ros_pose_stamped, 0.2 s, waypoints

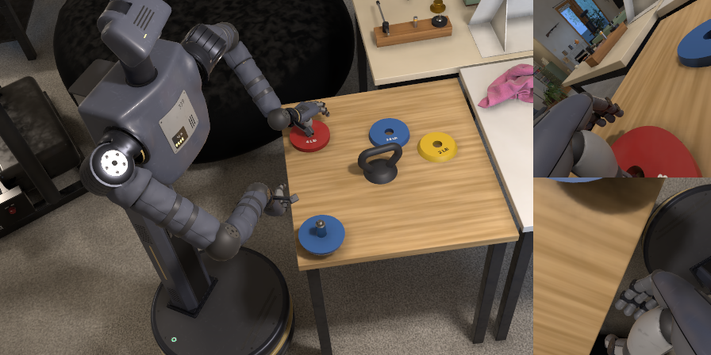R 234 225 15, -17 91 -37, 11 -36 -93, 34, tips 15 22 124, 21 71 125, 4 71 125, -13 71 122, -27 74 109. L 225 526 32, 7 29 -95, -25 -92 -30, 85, tips 12 1 125, 21 -99 125, 4 -99 125, -13 -100 121, -28 -99 105. Base. Camera 974 -872 1640, -38 53 -76, 89 44 -14
right_pose: {position: {x: 0.2342, y: 0.2246, z: 0.0147}, orientation: {x: -0.823, y: -0.095, z: 0.040, w: 0.559}}
right_gripper: {position: 0.0340}
right_thumb: {thumb_x: 0.0152, thumb_y: 0.0222, thumb_z: 0.1241}
right_index: {index_x: 0.0208, index_y: 0.0715, index_z: 0.1254}
right_middle: {middle_x: 0.0040, middle_y: 0.0709, middle_z: 0.1251}
right_ring: {ring_x: -0.0128, ring_y: 0.0715, ring_z: 0.1218}
right_little: {little_x: -0.0273, little_y: 0.0741, little_z: 0.1091}
left_pose: {position: {x: 0.2249, y: 0.5264, z: 0.0325}, orientation: {x: -0.980, y: 0.131, z: -0.018, w: 0.149}}
left_gripper: {position: 0.0851}
left_thumb: {thumb_x: 0.0124, thumb_y: 0.0010, thumb_z: 0.1250}
left_index: {index_x: 0.0212, index_y: -0.0990, index_z: 0.1255}
left_middle: {middle_x: 0.0037, middle_y: -0.0991, middle_z: 0.1251}
left_ring: {ring_x: -0.0127, ring_y: -0.1000, ring_z: 0.1214}
left_little: {little_x: -0.0283, little_y: -0.0995, little_z: 0.1049}
base: {forward: 0.0000, left: 0.0000, turn_left: 0.000}

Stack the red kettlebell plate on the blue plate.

right_pose: {position: {x: 0.2336, y: 0.2240, z: 0.0143}, orientation: {x: -0.823, y: -0.095, z: 0.040, w: 0.559}}
right_gripper: {position: 0.0334}
right_thumb: {thumb_x: 0.0152, thumb_y: 0.0221, thumb_z: 0.1240}
right_index: {index_x: 0.0207, index_y: 0.0716, index_z: 0.1254}
right_middle: {middle_x: 0.0038, middle_y: 0.0708, middle_z: 0.1245}
right_ring: {ring_x: -0.0128, ring_y: 0.0708, ring_z: 0.1215}
right_little: {little_x: -0.0271, little_y: 0.0745, little_z: 0.1091}
left_pose: {position: {x: 0.2374, y: 0.4988, z: 0.0270}, orientation: {x: -0.973, y: 0.186, z: -0.025, w: 0.137}}
left_gripper: {position: 0.0896}
left_thumb: {thumb_x: 0.0158, thumb_y: 0.0064, thumb_z: 0.1245}
left_middle: {middle_x: 0.0038, middle_y: -0.0992, middle_z: 0.1251}
left_ring: {ring_x: -0.0126, ring_y: -0.0995, ring_z: 0.1213}
left_little: {little_x: -0.0282, little_y: -0.0996, little_z: 0.1048}
